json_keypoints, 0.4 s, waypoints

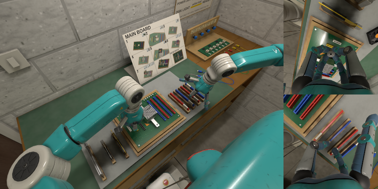R 369 -286 959, 24 14 -96, 6 -99 -13, 13, tips 0 -14 123, 95 0 110, 0 13 123, -90 0 114. L 404 43 978, 0 2 -100, 31 95 2, 13, tips 0 14 122, 13 0 122, 0 -13 122, -14 0 122. Base. Camera 158 162 1521, 51 -34 -79, -58 -81 -2
{"right": {"points": [340.1, -302.8, 1074.6, 367.8, -269.2, 961.6, 369.7, -301.8, 957.2], "thumb": [0.0, -13.6, 123.3], "index": [94.7, 0.0, 109.9], "middle": [0.0, 12.8, 122.8], "ring": [-90.1, 0.0, 113.7]}, "left": {"points": [403.5, 40.5, 1097.7, 408.8, 59.0, 978.0, 398.5, 27.2, 977.3], "thumb": [0.0, 13.9, 122.4], "index": [13.3, 0.0, 122.2], "middle": [0.0, -13.0, 122.3], "ring": [-13.5, 0.0, 122.2]}, "base": [0.0, 0.0, 0.000]}

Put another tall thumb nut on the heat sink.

{"right": {"points": [339.6, -303.1, 1073.9, 367.4, -269.5, 960.9, 369.2, -302.2, 956.5], "thumb": [0.0, -13.2, 122.9], "index": [96.9, 0.0, 107.7], "middle": [0.0, 13.1, 122.9], "ring": [-94.5, 0.0, 109.8]}, "left": {"points": [367.7, -43.9, 1087.7, 370.8, -32.3, 967.9, 364.7, -51.3, 967.5], "thumb": [0.0, 4.7, 117.6], "index": [-1.6, 0.0, 113.7], "middle": [0.0, 1.8, 113.8], "ring": [1.4, 0.0, 113.7]}, "base": [0.2, 0.0, 0.000]}
